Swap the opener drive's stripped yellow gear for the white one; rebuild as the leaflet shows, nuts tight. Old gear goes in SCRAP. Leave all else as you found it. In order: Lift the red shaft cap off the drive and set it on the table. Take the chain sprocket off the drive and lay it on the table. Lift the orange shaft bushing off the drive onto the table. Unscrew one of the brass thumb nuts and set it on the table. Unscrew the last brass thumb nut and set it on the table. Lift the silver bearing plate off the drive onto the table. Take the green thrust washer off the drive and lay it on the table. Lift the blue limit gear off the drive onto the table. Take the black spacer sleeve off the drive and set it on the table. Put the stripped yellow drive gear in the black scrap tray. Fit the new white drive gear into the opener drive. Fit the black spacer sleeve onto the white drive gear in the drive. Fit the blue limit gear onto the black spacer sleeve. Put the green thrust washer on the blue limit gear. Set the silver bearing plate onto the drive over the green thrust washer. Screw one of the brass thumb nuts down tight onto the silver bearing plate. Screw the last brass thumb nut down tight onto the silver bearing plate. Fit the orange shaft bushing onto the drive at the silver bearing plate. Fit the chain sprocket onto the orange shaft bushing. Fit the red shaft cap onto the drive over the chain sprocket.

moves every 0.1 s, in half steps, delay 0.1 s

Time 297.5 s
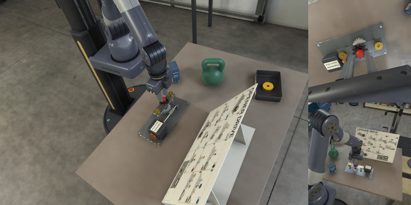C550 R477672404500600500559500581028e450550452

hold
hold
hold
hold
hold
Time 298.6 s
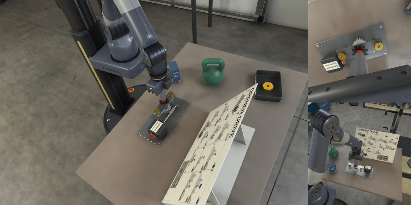C550 R477673404500600500559500581000e450550452

R498524500
R498528500
R498532500
hold
hold
R498520500
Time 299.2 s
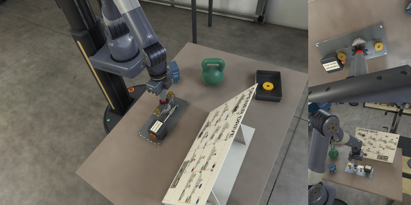C550 R477673404500600500559500581000e451550451

R498508500
R498500500
R498494500500500500529
R498492500
hold
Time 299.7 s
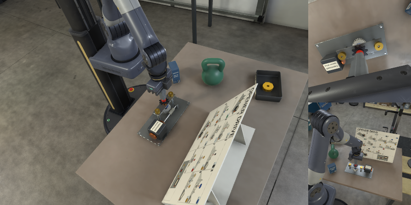C550 R477673404500600500559500581000e450550452

hold
hold
hold
R500502502
R500510502
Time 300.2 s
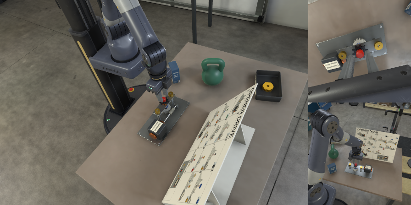C550 R477672404500600500559500581029e450550452

R500518500
R500516500
R498508500
R498502502
hold
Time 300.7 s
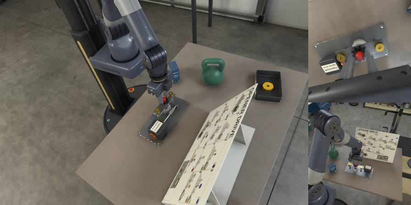C550 R477675404500600500559500581029e451551450

R500500500
R500500500500500500471
hold
hold
hold
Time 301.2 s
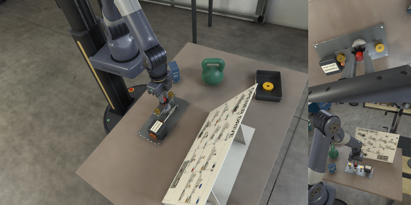C550 R477675404500600500559500581019e451551450

hold
hold
R500498500
R500496500
hold
hold
R498496500500500500513
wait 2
R500498502
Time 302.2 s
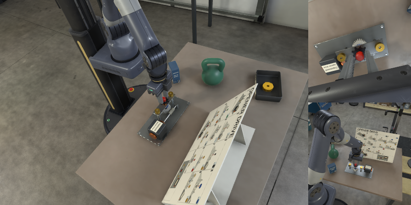C550 R477675404500600500559500581031e451551450

hold
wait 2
R498474500
R498446502
R495418507
R490404517500500500538
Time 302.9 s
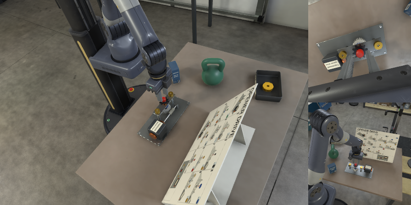C550 R477669404500600500559500581032e449549454

R480400534
R474410545
R477436542
R482458532
R490478517
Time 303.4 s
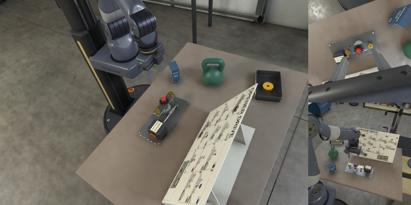C550 R472646413500600500559500581065e438541474

R495492505
hold
hold
hold
R500500500
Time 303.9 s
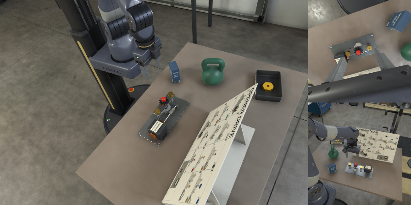C550 R471644415500600500559500581070e436540477

hold
hold
hold
hold
hold
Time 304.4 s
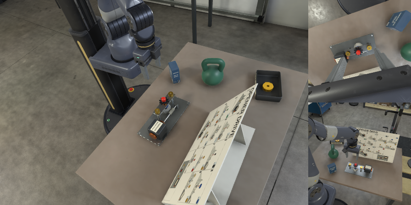C550 R471644415500600500559500581070e436540477

done
